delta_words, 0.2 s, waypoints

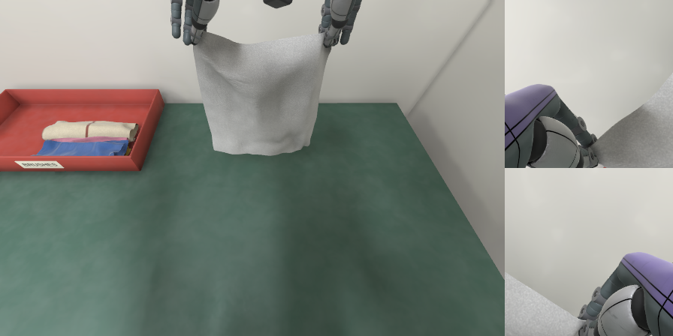R 121 162 374, -1 97 26, 0 -26 97, 0, tips 13 46 123, 22 52 126, 2 49 125, -12 47 122. L -92 163 374, -35 91 24, 0 26 -97, 0, tips 15 -50 123, 23 -54 127, 5 -44 124, -13 -47 121. Base. Head 0 54. Camera 550, 0 81 59, 100 0 0

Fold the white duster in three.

R right 3 up 3 away 1 tipright 1 open 1t507535479i496473487m502490494 L left 3 up 2 tipleft 1t505468479i496526487m501508494r500499500 B500500500 E499500
